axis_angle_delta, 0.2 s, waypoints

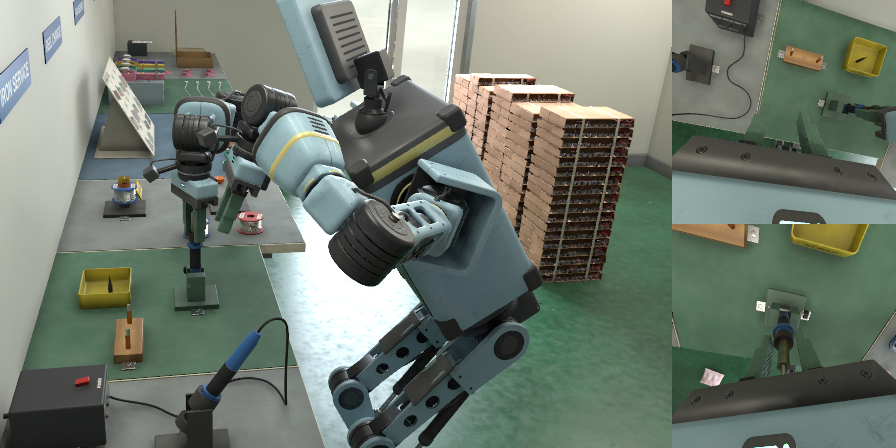R 508 43 154, 1 0 -100, 42 -91 0, 32. L 467 255 264, 36 0 -93, 1 -100 0, 38. Base. Camera 567 1409 728, -23 -90 -37, -97 23 6

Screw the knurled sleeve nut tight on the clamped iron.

right position: 0.0 0.0 0.1; rotation: -0.02 0.00 1.00 27.2
left position: 0.0 -0.1 0.0
base: 0.0 0.0 0.0
